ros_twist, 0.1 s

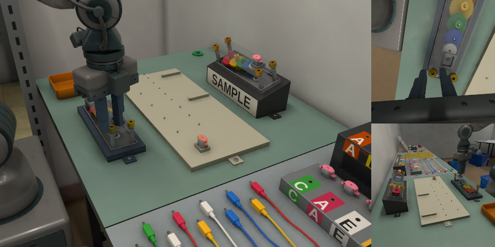R 284 -94 897, -1 0 -100, 94 34 0, 23. Camera 112 -695 1275, 41 74 -53, 88 -48 1

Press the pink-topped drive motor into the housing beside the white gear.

twist: {linear: {x: 0.013, y: -0.008, z: 0.061}, angular: {x: 0.00, y: 0.00, z: 0.00}}
gripper: {position: 0.023}
